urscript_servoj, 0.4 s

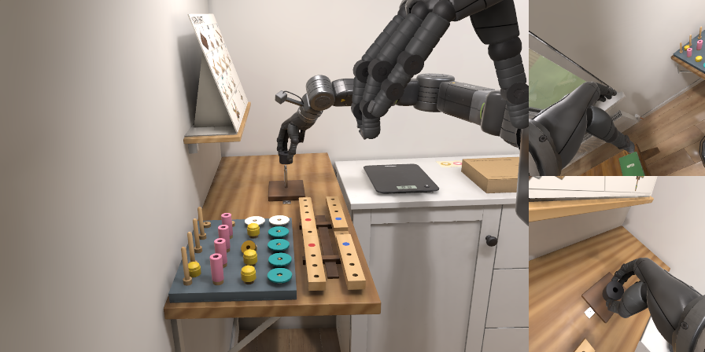R joints 98 74 -91 86 -123 74 -95, 533 -561 137, 20 11 -97, 43 -90 -1, 33, tips 15 22 124, 23 71 125, 6 70 125, -10 42 56, -22 42 51. L joints 11 127 32 102 121 -80 30, 365 328 443, 0 0 -100, -100 0 0, 96, tips 15 12 123, 21 -106 124, 4 -106 125, -13 -107 122, -28 -104 102. Torso joints 263. Base. Camera 472 685 526, 10 -93 -34, -100 -8 -5
servoj([1.7040, 1.2974, -1.5822, 1.4973, -2.1457, 1.2940, -1.6647]) # right
rq_move(167) # right
set_thumb([0.015, 0.022, 0.124]) # right
set_index([0.023, 0.071, 0.125]) # right
set_middle([0.006, 0.070, 0.125]) # right
set_ring([-0.010, 0.042, 0.056]) # right
set_little([-0.022, 0.042, 0.051]) # right
servoj([0.1851, 2.2245, 0.5622, 1.7851, 2.1034, -1.4017, 0.5160]) # left
rq_move(0) # left
set_thumb([0.015, 0.012, 0.123]) # left
set_index([0.021, -0.106, 0.124]) # left
set_middle([0.004, -0.106, 0.125]) # left
set_ring([-0.013, -0.107, 0.122]) # left
set_little([-0.028, -0.104, 0.102]) # left
set_torso([0.263])
set_base([0.000, 0.000, 0.0000])

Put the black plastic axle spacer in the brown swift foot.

servoj([1.6841, 1.2948, -1.5740, 1.3794, -2.1292, 1.2272, -1.7550]) # right
rq_move(206) # right
set_thumb([0.016, 0.039, 0.120]) # right
set_index([0.022, 0.062, 0.123]) # right
set_middle([0.006, 0.062, 0.123]) # right
set_ring([-0.011, 0.042, 0.056]) # right
set_little([-0.021, 0.041, 0.051]) # right
set_base([0.000, 0.000, 0.0001])
